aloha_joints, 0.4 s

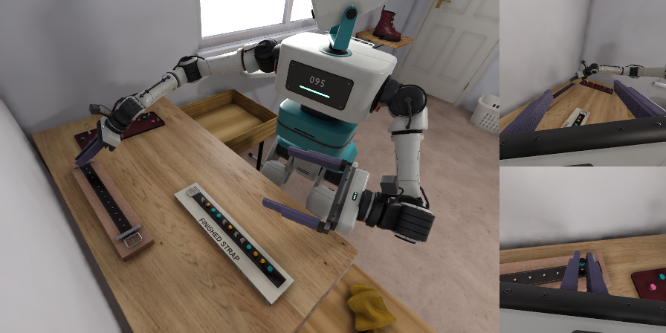R joints 53 60 -57 76 33 -49 -124, 663 -556 75, 68 -36 -63, -46 -89 0, 13. L joints 32 28 -3 102 -72 78 -28, 489 99 303, 16 -98 -7, -93 -17 33, 128. Torso joints 279. Base. Camera 862 252 692, -62 -39 -68, -60 80 8
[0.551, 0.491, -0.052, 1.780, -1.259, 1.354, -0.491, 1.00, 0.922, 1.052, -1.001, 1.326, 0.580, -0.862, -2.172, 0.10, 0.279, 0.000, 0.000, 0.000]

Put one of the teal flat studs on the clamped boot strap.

[0.551, 0.491, -0.052, 1.780, -1.260, 1.354, -0.491, 1.00, 0.902, 1.064, -1.002, 1.339, 0.569, -0.850, -2.151, 0.00, 0.279, 0.000, 0.000, 0.000]
